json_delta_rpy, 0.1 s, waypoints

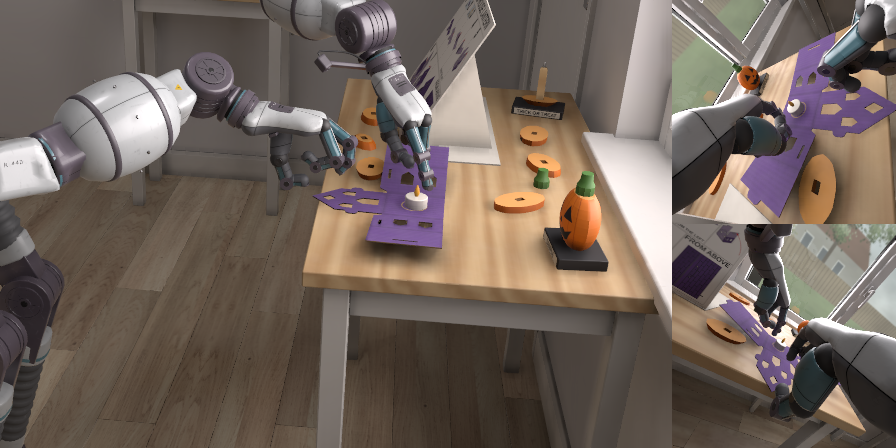R 616 28 34, 41 -3 -91, 91 -6 41, 29, tips 24 24 133, 25 93 135, 9 54 93. L 752 130 34, 13 10 -99, -66 75 -1, 0, tips 45 -95 117, 40 -136 149, 7 -50 80. Base. Camera 731 -1395 635, -6 90 -43, 100 9 5

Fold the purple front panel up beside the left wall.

{"right": {"position": {"x": -0.3, "y": 1.8, "z": -4.2}, "rotation": {"roll": 0.0, "pitch": -0.1, "yaw": 0.0}, "grip": 0.25, "thumb": {"thumb_x": -0.1, "thumb_y": -0.1, "thumb_z": 0.0}, "middle": {"middle_x": 0.0, "middle_y": 0.3, "middle_z": 0.3}}, "left": {"position": {"x": 0.2, "y": 0.0, "z": -1.5}, "rotation": {"roll": -0.3, "pitch": -0.3, "yaw": 0.0}, "thumb": {"thumb_x": 0.1, "thumb_y": -0.3, "thumb_z": 0.3}, "index": {"index_x": 0.0, "index_y": -0.1, "index_z": 0.0}, "middle": {"middle_x": 0.0, "middle_y": 0.2, "middle_z": 1.5}}, "base": {"forward": 0.2, "left": -0.5, "turn_left": 0.0}}
